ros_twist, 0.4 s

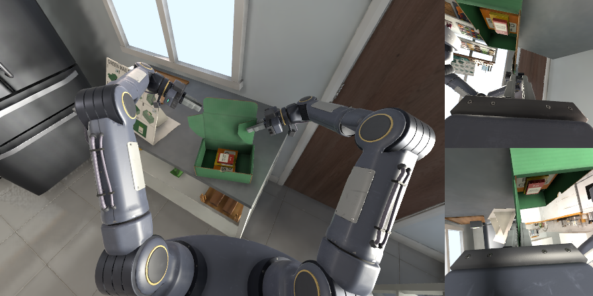R 575 -28 175, -8 87 -49, -100 -5 7, 6. L 597 186 245, -3 -86 -50, 100 0 -7, 12. Base. Head 8 52. Camera 48 11 705, 61 9 -79, 14 -99 0

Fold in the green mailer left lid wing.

right_twist: {linear: {x: 0.001, y: 0.001, z: -0.001}, angular: {x: 0.00, y: 0.00, z: 0.00}}
right_gripper: {position: 0.001}
left_twist: {linear: {x: -0.009, y: 0.050, z: -0.148}, angular: {x: 0.00, y: 0.00, z: -0.01}}
left_gripper: {position: 0.012}
cmd_vel: {linear: {x: 0.000, y: 0.000}, angular: {z: 0.000}}
head: {pan: 0.00, tilt: 0.00}
